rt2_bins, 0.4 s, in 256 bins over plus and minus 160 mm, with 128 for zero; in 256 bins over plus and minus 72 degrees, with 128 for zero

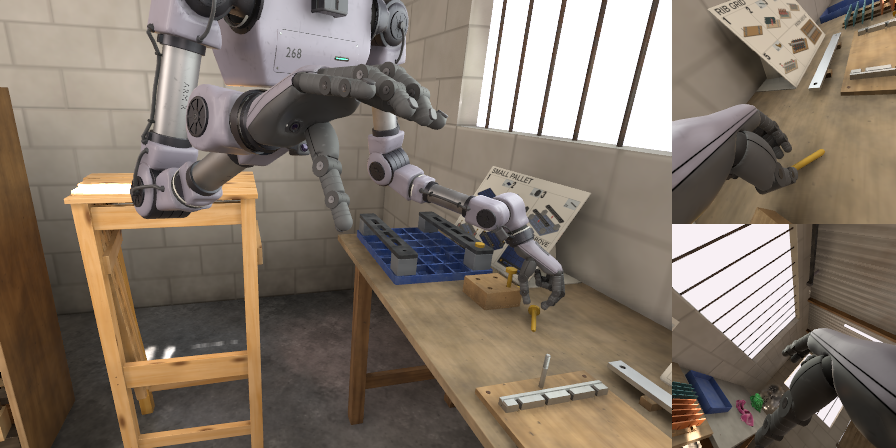R 485 -288 425, 83 -6 -56, 56 16 81, 96, tips 15 -12 123, 26 105 124, 5 106 125, -16 106 122, -40 102 103. L 443 356 51, 4 -15 -99, -96 -26 0, 21, tips 15 -29 125, 22 -65 125, 5 -65 125, -11 -40 66, -27 -37 59. Base. Camera 690 -540 482, -68 67 -31, 69 72 3

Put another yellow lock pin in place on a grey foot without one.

0 128 128 128 128 128 128 0 128 128 128 128 128 128 128 128 128 128 128 128 128 128 128 130 130 111 129 128 137 198 128 128 128 128 128 128 128 128 128 128 128 128 128 128 128 128 128 128
